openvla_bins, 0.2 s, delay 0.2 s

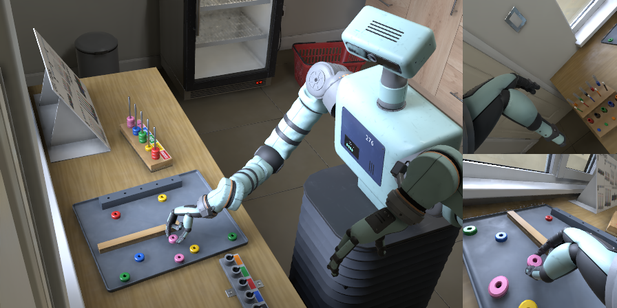R -156 225 1493, -38 91 15, -80 -41 44, 11, tips 13 22 104, 13 54 105, 6 36 60. L 216 180 945, -6 78 62, 92 -20 34, 81, tips 13 10 103, 18 -89 104, 3 -90 105. Base. Camera 1137, 6 -78 -62

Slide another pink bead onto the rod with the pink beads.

114 96 136 128 131 130 0 128 128 128 128 127 128 128 128 127 128 128 128 128 128 128 255 128 128 128 128 128 128 128 128 128 128 128 128
